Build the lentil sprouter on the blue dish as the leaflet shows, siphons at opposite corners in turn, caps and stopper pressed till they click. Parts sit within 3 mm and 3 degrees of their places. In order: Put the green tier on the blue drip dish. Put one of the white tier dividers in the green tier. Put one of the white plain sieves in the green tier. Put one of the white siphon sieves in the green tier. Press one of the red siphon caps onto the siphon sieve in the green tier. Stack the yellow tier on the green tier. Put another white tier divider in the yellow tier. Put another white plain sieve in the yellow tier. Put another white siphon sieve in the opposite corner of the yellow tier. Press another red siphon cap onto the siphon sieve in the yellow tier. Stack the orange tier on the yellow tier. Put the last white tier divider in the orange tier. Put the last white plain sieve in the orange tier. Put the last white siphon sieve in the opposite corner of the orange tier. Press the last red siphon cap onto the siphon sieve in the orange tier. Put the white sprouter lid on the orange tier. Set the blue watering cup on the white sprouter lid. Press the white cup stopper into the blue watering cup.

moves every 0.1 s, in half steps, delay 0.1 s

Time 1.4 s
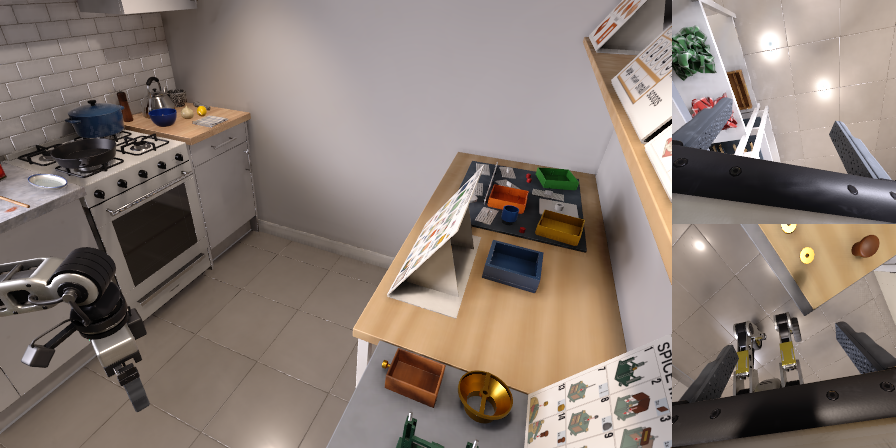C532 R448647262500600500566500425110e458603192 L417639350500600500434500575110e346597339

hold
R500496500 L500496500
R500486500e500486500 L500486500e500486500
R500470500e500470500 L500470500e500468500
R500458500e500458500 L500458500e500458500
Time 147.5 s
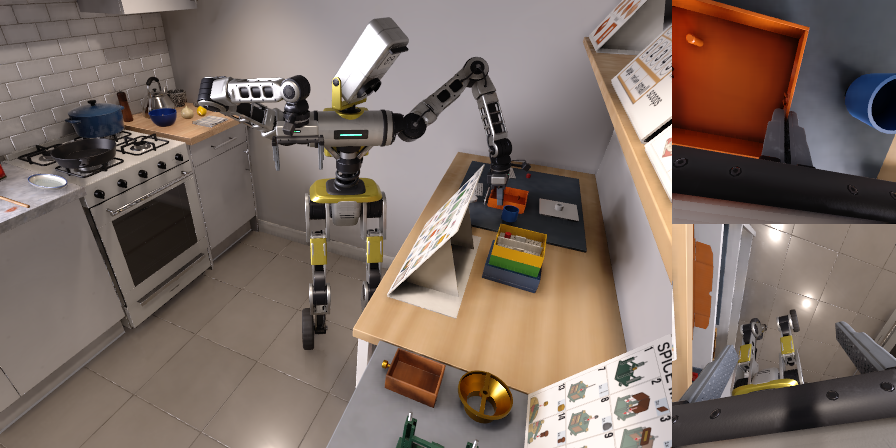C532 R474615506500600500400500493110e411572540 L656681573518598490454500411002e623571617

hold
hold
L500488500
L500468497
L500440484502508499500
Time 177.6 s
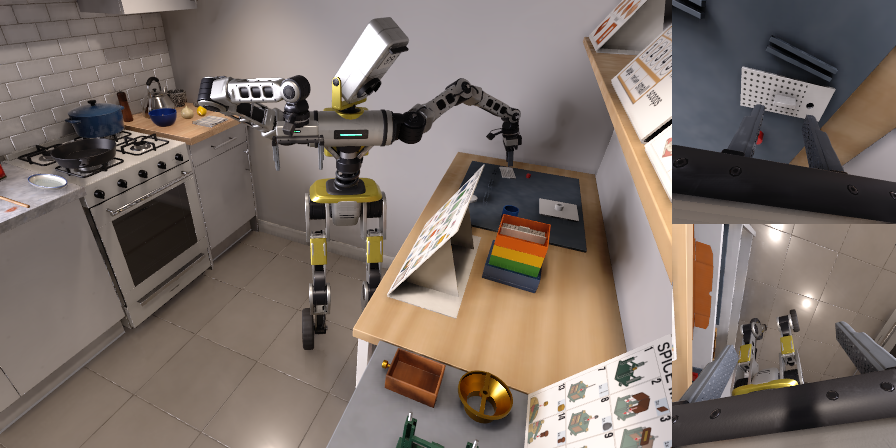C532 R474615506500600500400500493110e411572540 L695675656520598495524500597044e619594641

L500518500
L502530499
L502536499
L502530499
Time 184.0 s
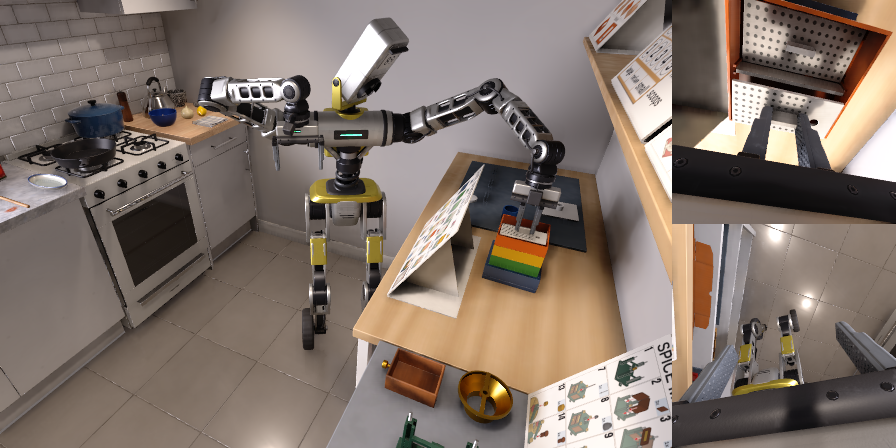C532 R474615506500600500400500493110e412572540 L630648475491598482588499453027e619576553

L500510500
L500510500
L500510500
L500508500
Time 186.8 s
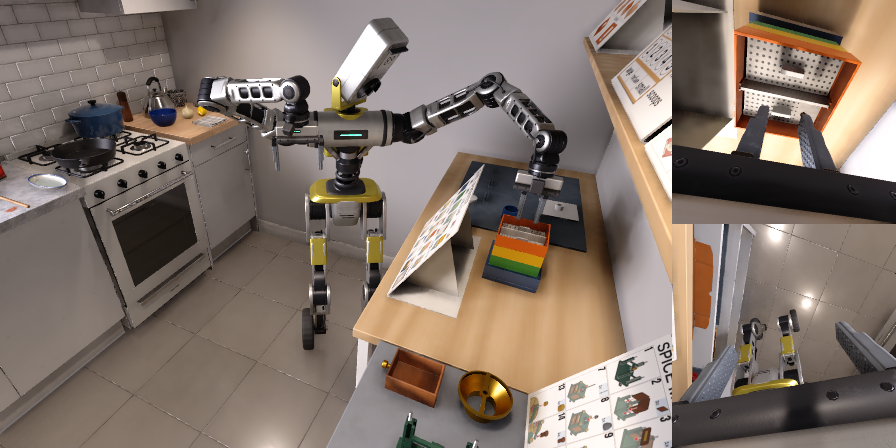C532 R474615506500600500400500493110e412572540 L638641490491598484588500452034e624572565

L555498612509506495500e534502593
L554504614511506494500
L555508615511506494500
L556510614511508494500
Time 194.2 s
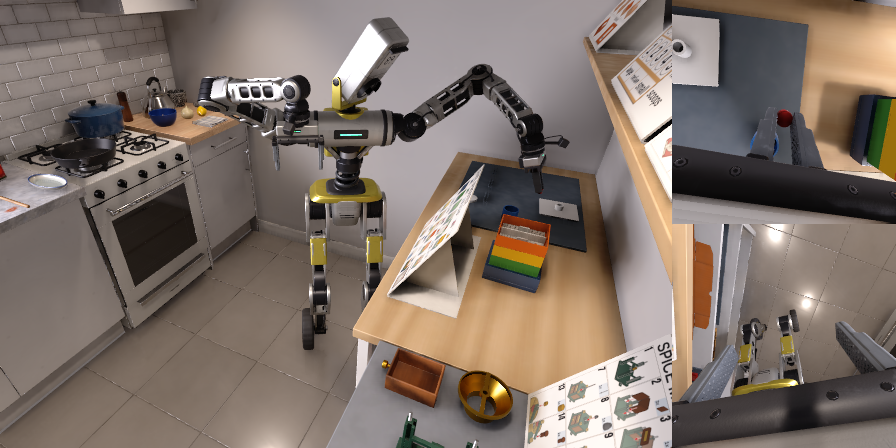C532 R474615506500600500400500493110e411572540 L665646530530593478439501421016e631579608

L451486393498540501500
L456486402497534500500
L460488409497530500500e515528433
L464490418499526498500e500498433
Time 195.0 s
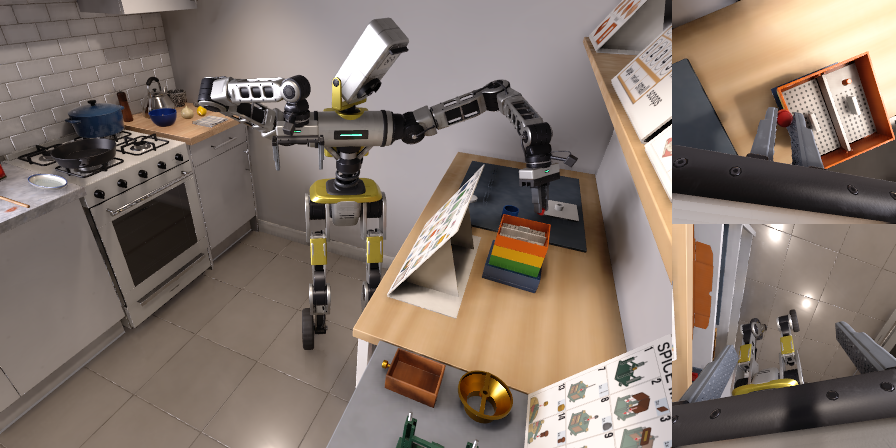C532 R474615506500600500400500493110e412572540 L647642489516593468410501457016e632580575

L452522400497520500500
L464532427497516500500
L483534463
L496524488
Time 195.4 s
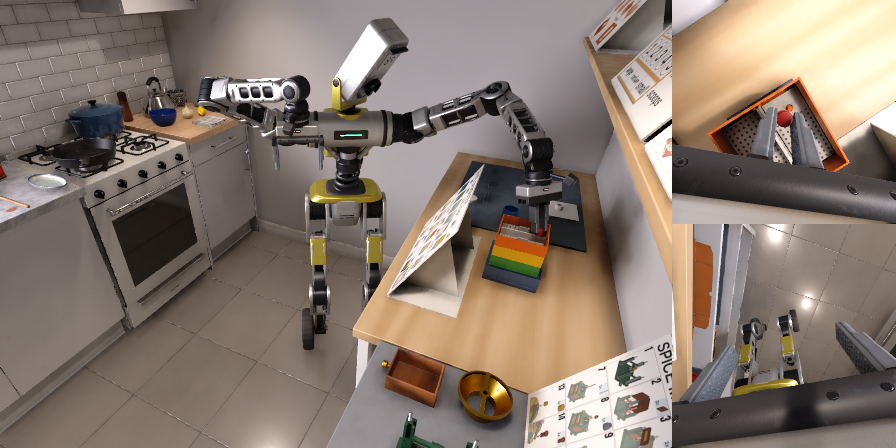C532 R474615506500600500400500493110e412572540 L638649470511593465405500470016e626581559

L499510498
L499502498
hold
hold
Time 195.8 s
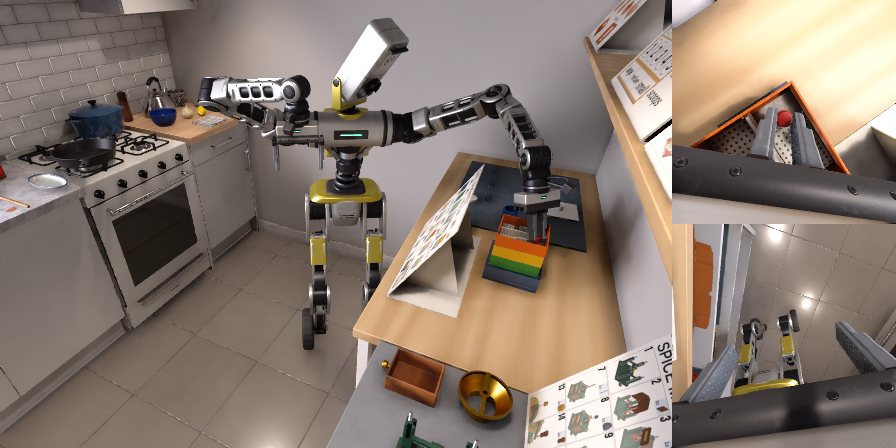C532 R474615506500600500400500493110e412572540 L638650470511593465405500470016e626581559

L500502500
L500504500
L500508500
L500510500
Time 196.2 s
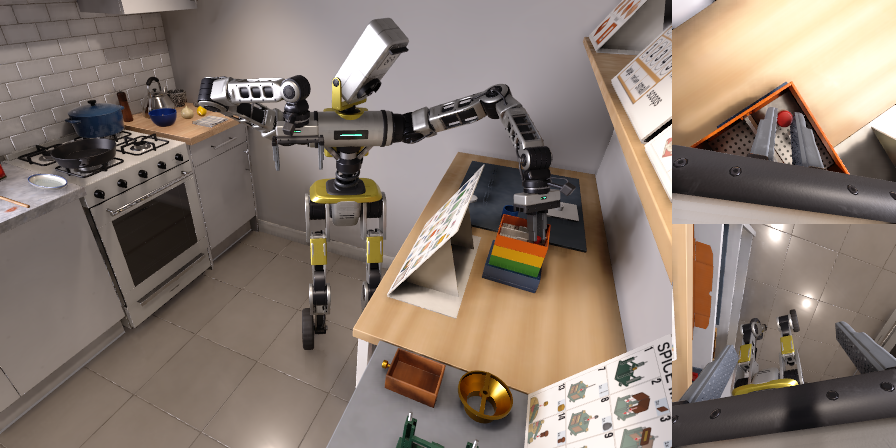C532 R474615506500600500400500493110e412572540 L638651470511593465405500470016e626581559

L500512500
L502512499
L502512499
L500510500
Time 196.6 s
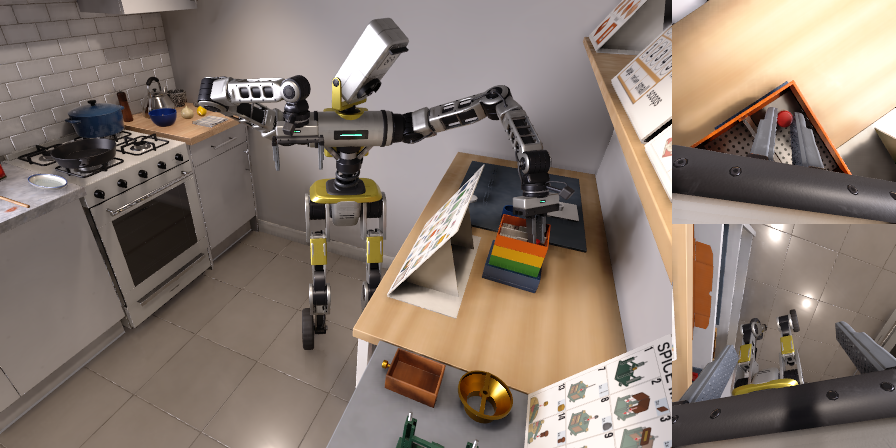C532 R474615506500600500400500493110e412572540 L638654470511593465405500470016e626582558

L500510500
L500512500
L500512500
L500518500
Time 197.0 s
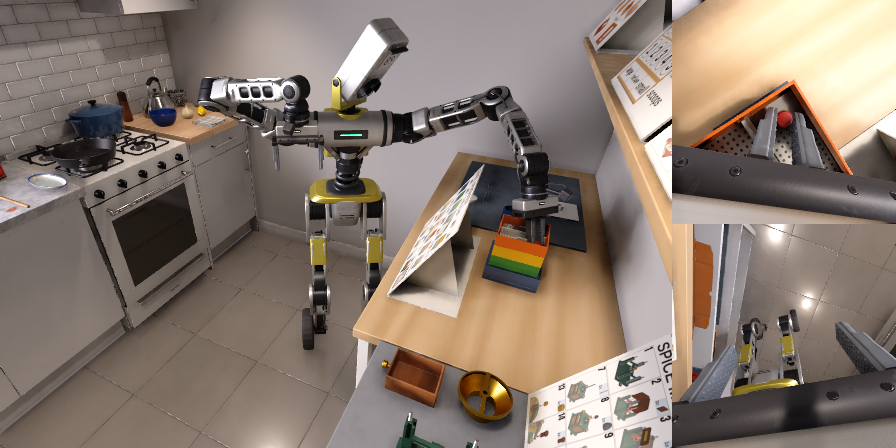C532 R474615506500600500400500493110e412572540 L638655470512592464405501470016e626582558

L500520500
hold
L500516500
L500512500
L500508500
L500504500
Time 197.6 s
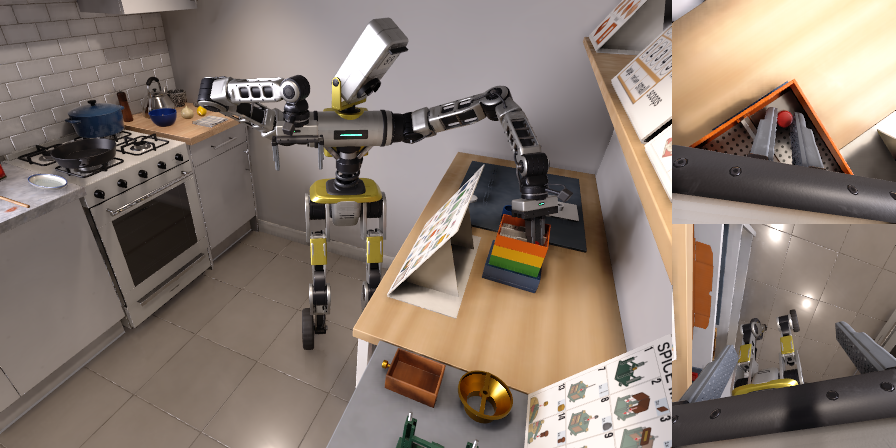C532 R474615506500600500400500493110e412573540 L638655470512592464405500470016e626582558

hold
L500502500
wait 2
L500502500500500500510
L500502500500500500507
hold
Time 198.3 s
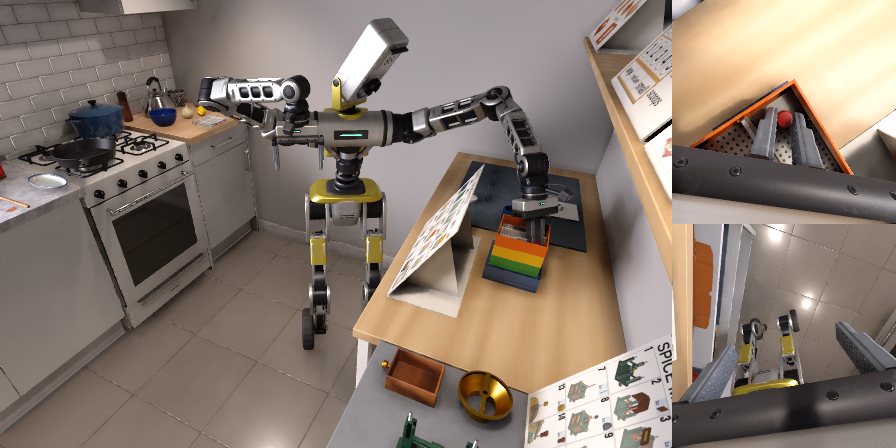C532 R474615506500600500400500493110e412572540 L638655470512593464405500470026e626582558

hold
L500492500
L499478498
L500458500
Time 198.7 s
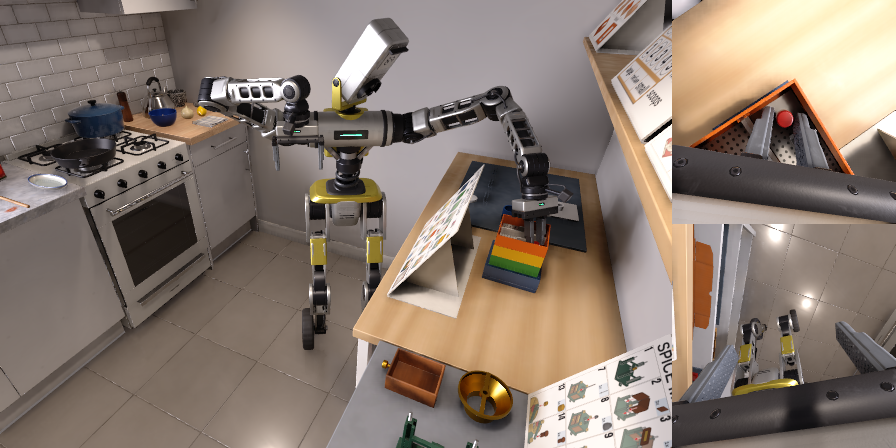C532 R474615506500600500400500493110e412572540 L638654470512593464405500470023e626582558

L504440505
L518434522500498500500
L541442554501492502500
L564464585501484502500e537506583
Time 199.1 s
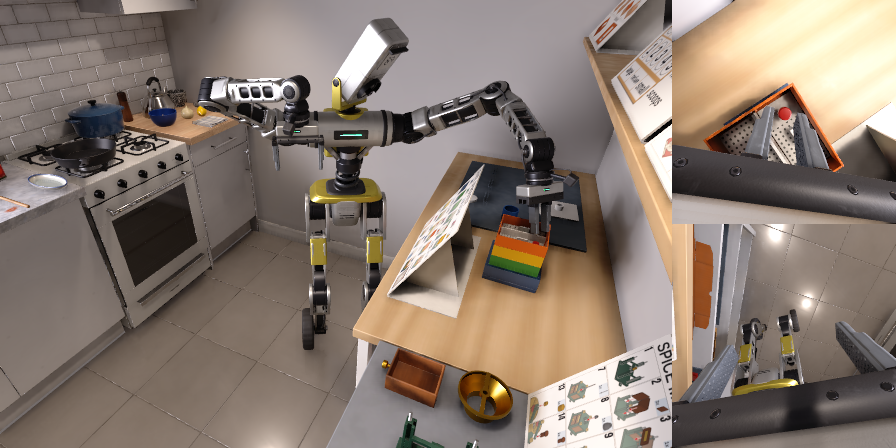C532 R474615506500600500400500493110e412572540 L640642473512593464405500469023e628578566

L576490600500480500500e544526596
L576510600500478500522
L569520594502476499500
L565524589502476499500
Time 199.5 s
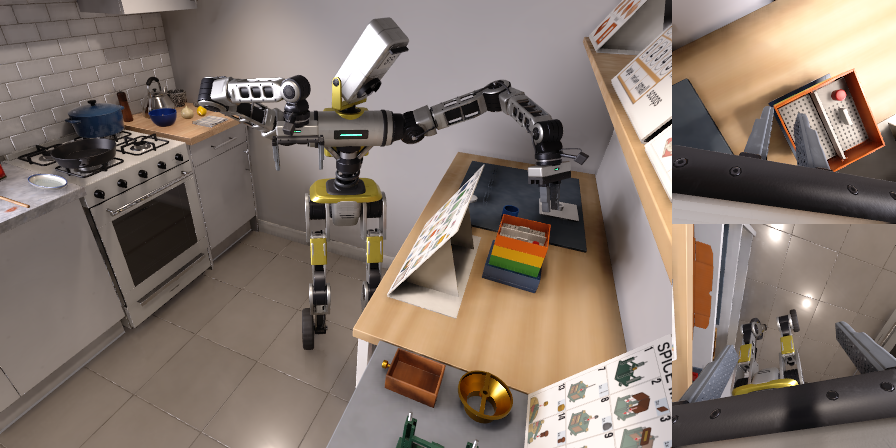C532 R474615506500600500400500493110e411572540 L658640496518593467412500453045e636586586

L562528583503476500500
L561532582503474500500e503514557
L565534586502472499500e490482554
L570536595500470500500
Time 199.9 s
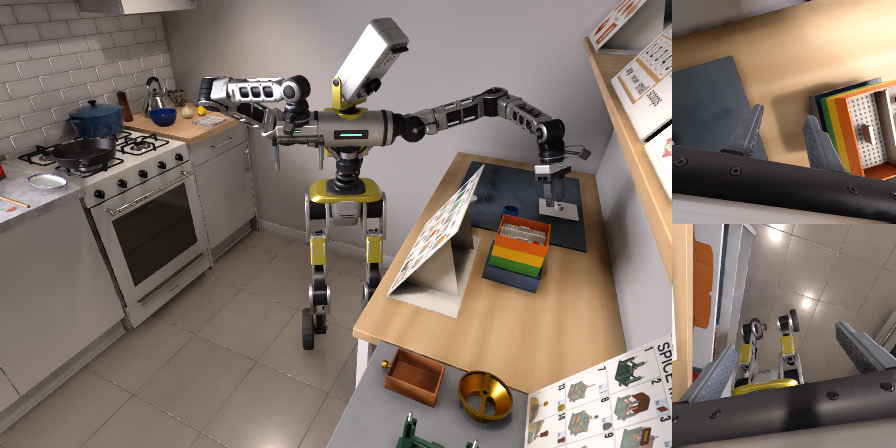C532 R474615506500600500400500493110e411572540 L671647515524593471422500437045e637589599

L575540602500470500500
L575544602502470499500
L574544600502470499500
L574546600502470499500
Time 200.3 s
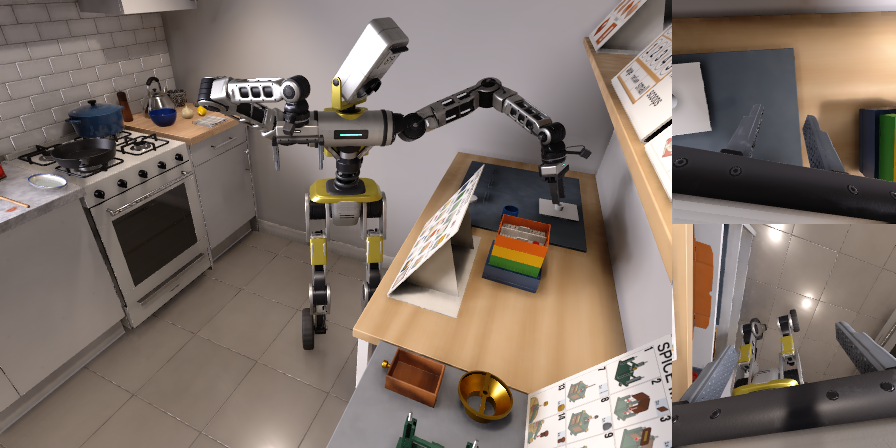C532 R474615506500600500400500493110e411572540 L688656537530593477439500421045e634585608

L574548600500472500500
L572548598500476500500
L569548594502480499500
L562548586502484499500
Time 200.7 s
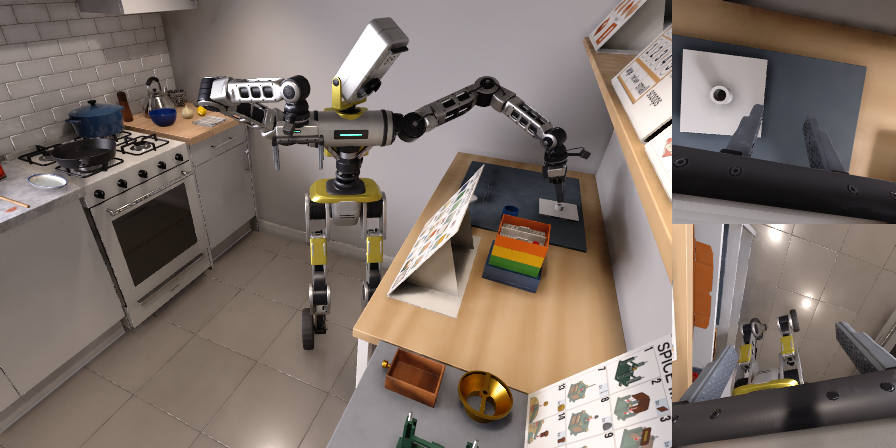C532 R474615506500600500400500493110e411572540 L703666558533593483455500411045e634588611

L550540568500488500500
L535528546500492500500
L517516525
L506506511
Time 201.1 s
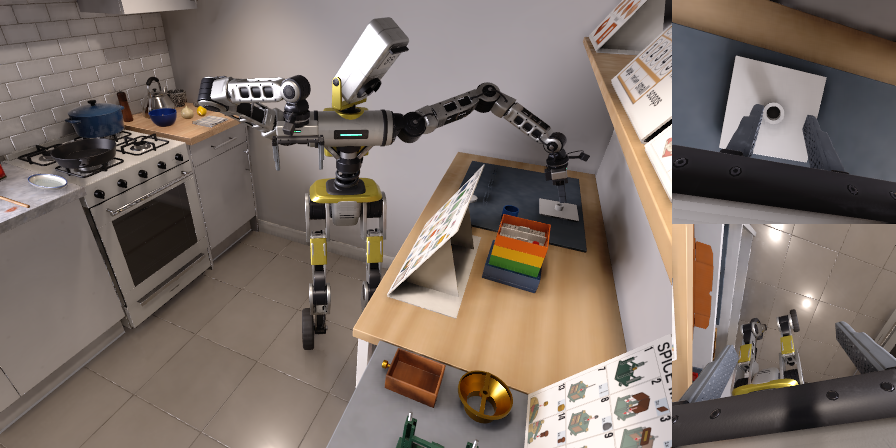C532 R474615506500600500400500493110e411572540 L711673569534593485460499408045e636592611

hold
hold
L499508498
L500518500
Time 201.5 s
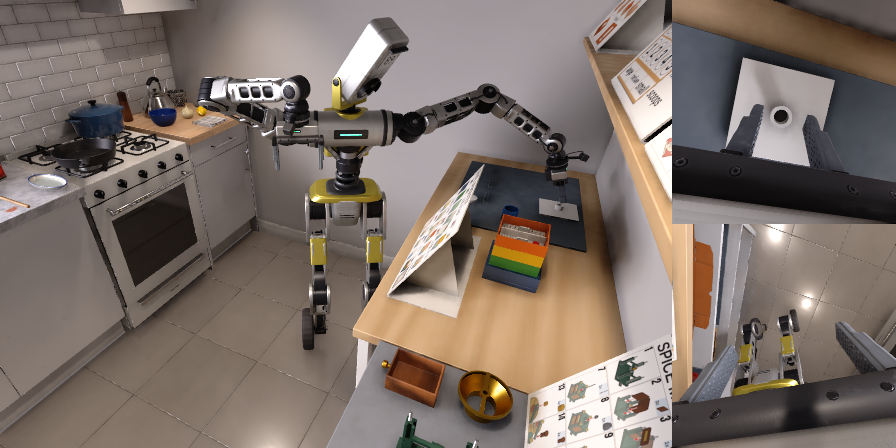C532 R474615506500600500400500493110e411572540 L711674569535593485460500408045e636593611

L498530501
L498536501500502500500
L498530501
L500520500
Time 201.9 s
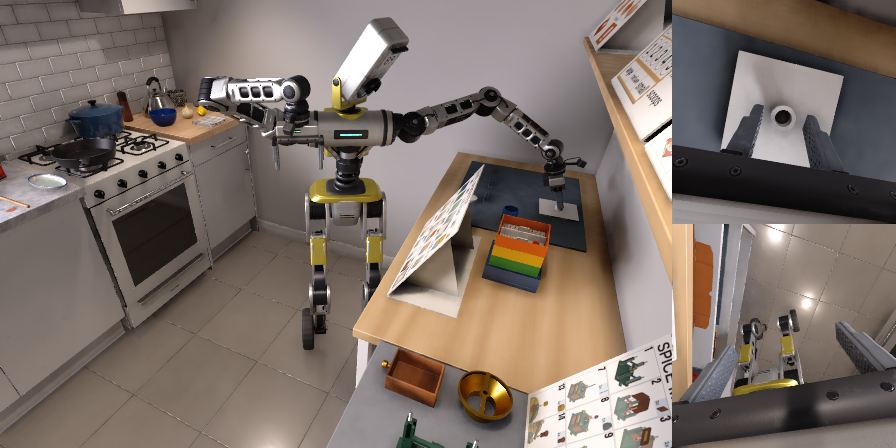C532 R474615506500600500400500493110e411572540 L711681570534593485459500409045e637595610

L500512500
L500504500
hold
L500498500500500500460
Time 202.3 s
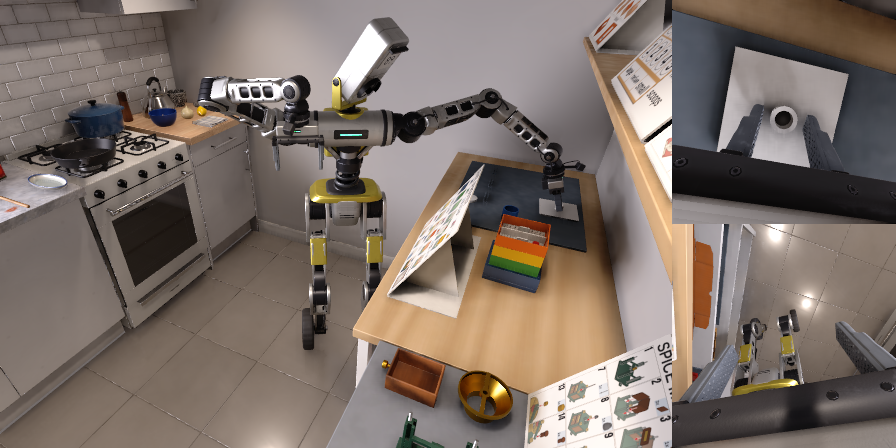C532 R474615506500600500400500493110e411572540 L711682570534593485459500409045e637596609

L500498500500500500460
L500500500500500500463
hold
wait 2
L500486500
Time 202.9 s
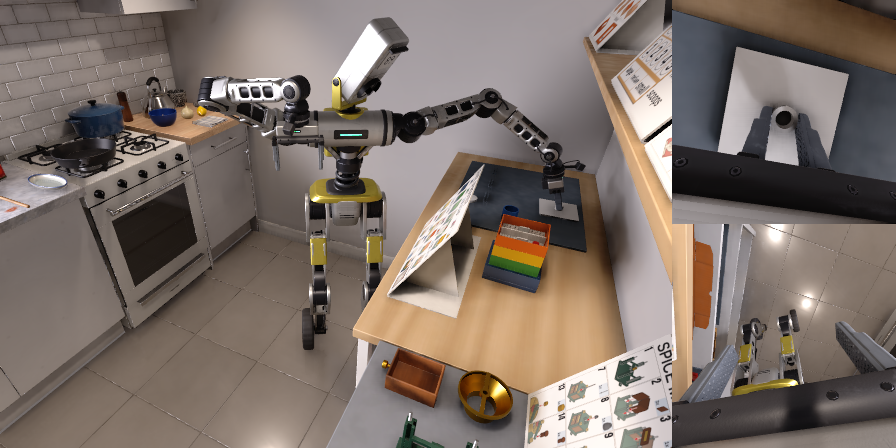C532 R474615506500600500400500493110e411572540 L711682570534593484459500409027e637596610

L499468498
L491442489503504500500
L480424472501512502500e487474519
L465416454501522504500
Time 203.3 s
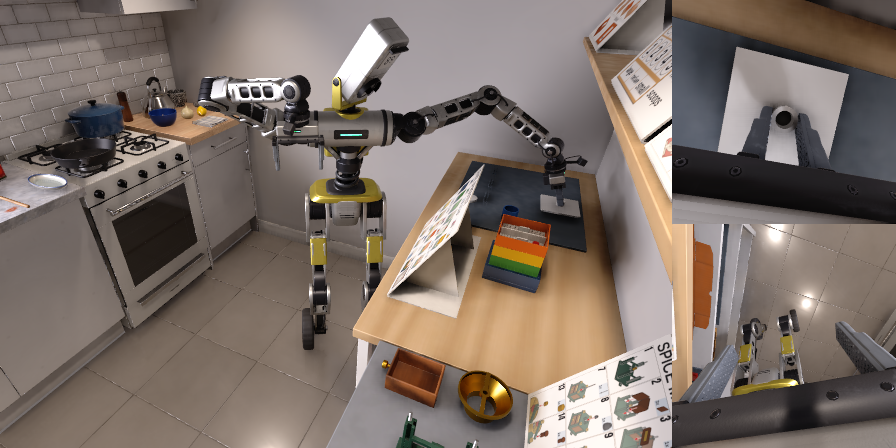C532 R474615506500600500400500493110e412572540 L710673568534593485457501410027e635591612

L450420435505532509500
L441430424513540516500
L436442421516544520500
L439454426518542522500
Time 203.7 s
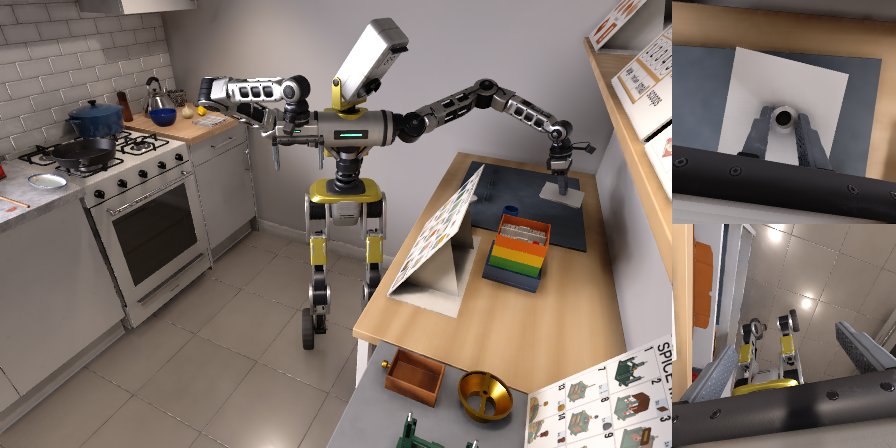C532 R474615506500600500400500493110e412572540 L698656553521596483436501424027e635589609

L447462435518540519500e522536451
L451468442518536516500
L459476453514530511500
L467482460511526507500
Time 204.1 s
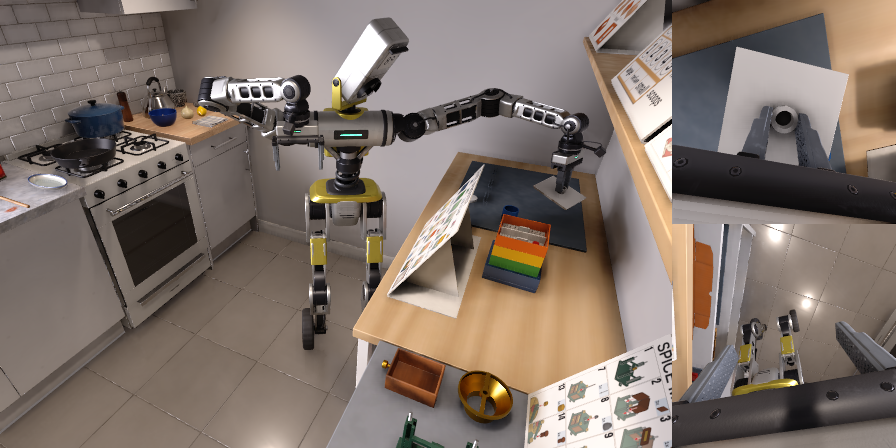C532 R474615506500600500400500493110e412572540 L687648540505600493416500445027e639596598

L470480460508524504500e504512463
L468480461508524504500e500494462
L459476443503536503500
L444470419494548499500
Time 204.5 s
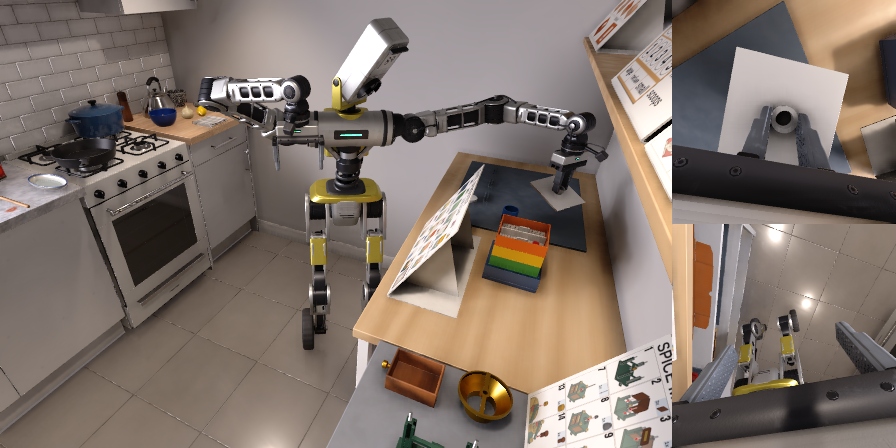C532 R474615506500600500400500493110e412572540 L679644529500600500406500467027e640596590

L433470402482554497500
L430470397470556498500
L430474395464552501500
L427478394464550503500
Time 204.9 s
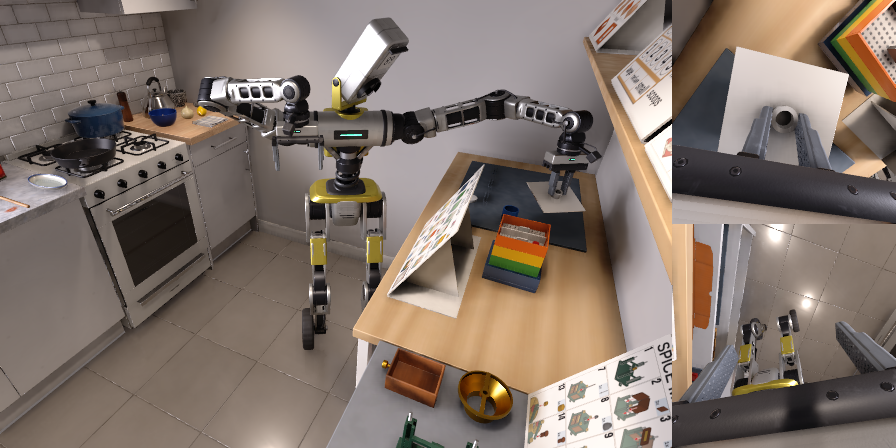C532 R474615506500600500400500493110e412572540 L666638510500599485400500503027e638590584

L425484396469546507500
L427492397477540506500
L431504406484534505500
L439516418490528503500
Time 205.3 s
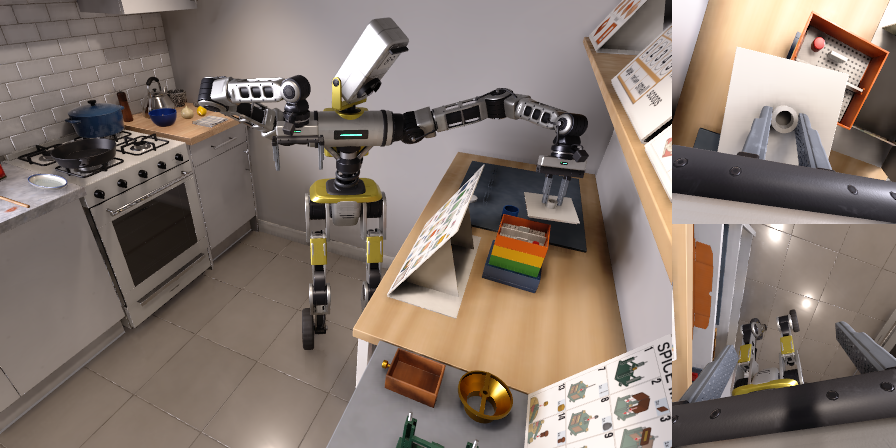C532 R474615506500600500400500493110e412572540 L650636488488594469406499535027e634587572

L458524442494518502500
L478524466496510501500
L491516486
hold
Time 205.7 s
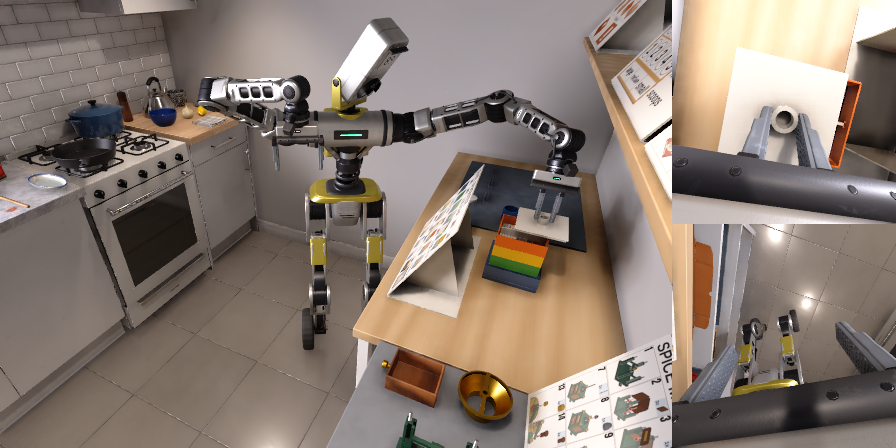C532 R474615506500600500400500493110e412572540 L642642477482593467411500547027e632587565

hold
hold
hold
hold
L486500509
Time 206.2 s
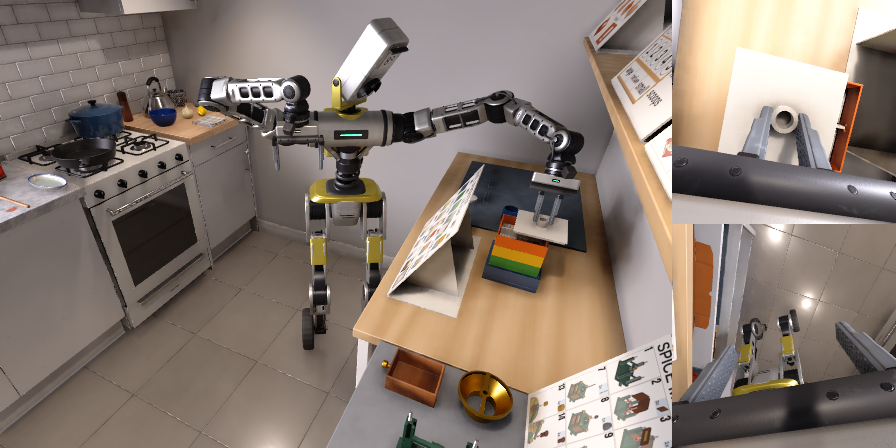C532 R474615506500600500400500493110e412572540 L642642477483593467411500546027e632587565

L473500514
L468502518
L471502516
L479506512501502502500
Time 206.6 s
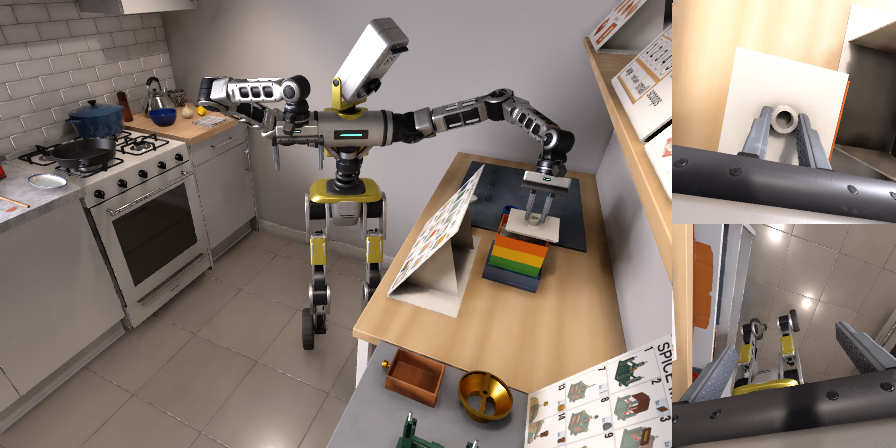C532 R474615506500600500400500493110e412572540 L636642480483593467411500546027e633586570

L485506507
L494508505
L497512503
L500514500
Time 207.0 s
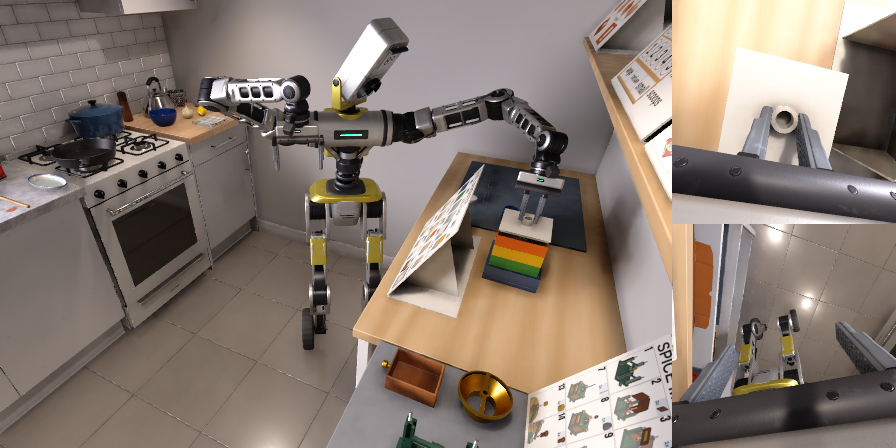C532 R474615506500600500400500493110e412572540 L634644482482593467412499547027e634587571

L500512500
L500510500
L500510500
L500510500
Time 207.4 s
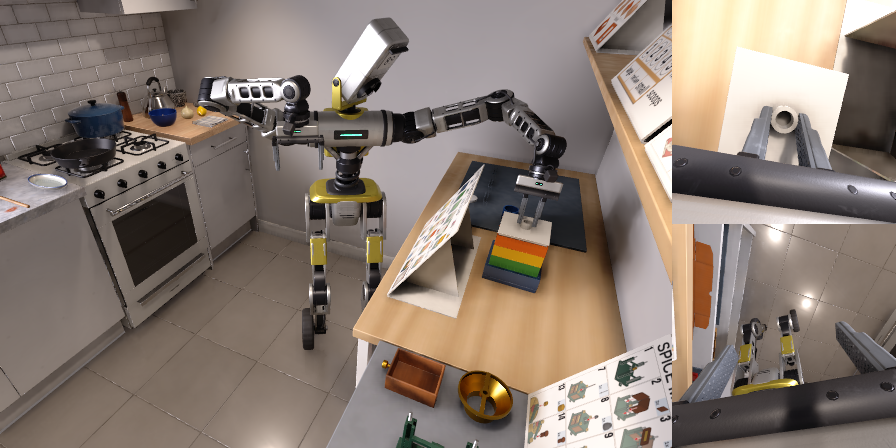C532 R474615506500600500400500493110e412572540 L634647482482593467412499547027e634588571

L500508500
L500504503
L500502503
L500502500
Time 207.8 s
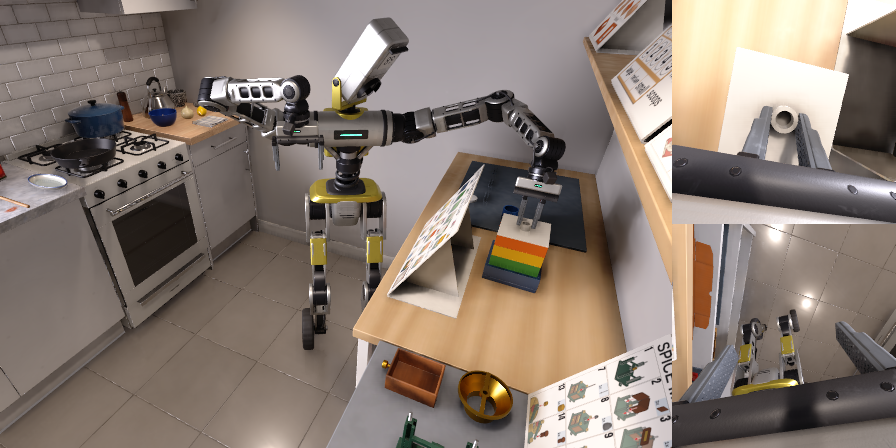C532 R474615506500600500400500493110e412572540 L634648482482593467412500547027e634588571

hold
L500502500500500500515
hold
hold
hold
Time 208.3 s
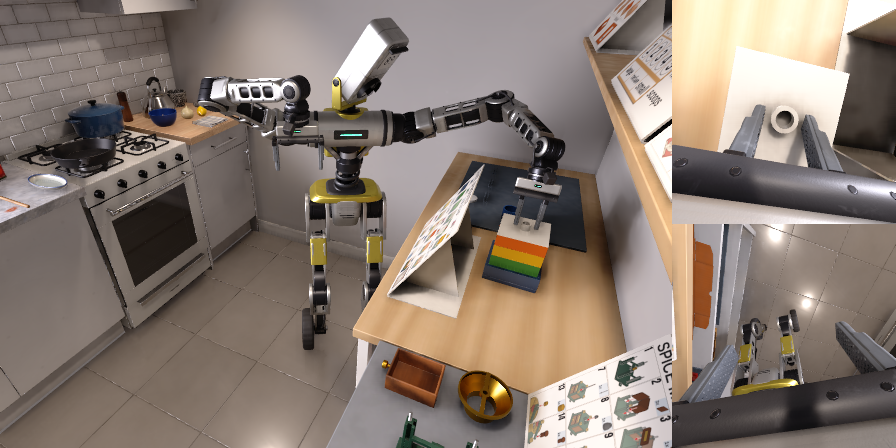C532 R474615506500600500400500493110e412572540 L634648482482593467412500547042e634588571

L499498498
L500484500
L501468502e501498507
L504450515
L512444534503500497500
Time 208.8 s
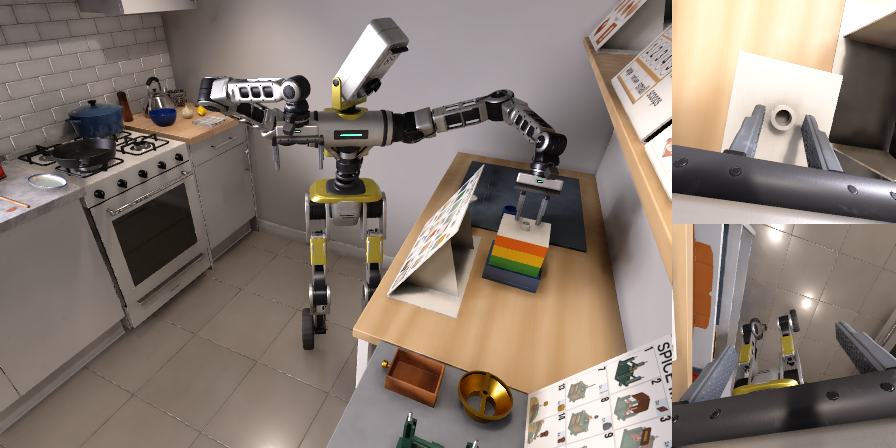C532 R474615506500600500400500493110e412572540 L634642483482593467412500547042e635587573

L525464572509500495500
L533494604513500494528
L536518610515500493500
L533530604516502492500
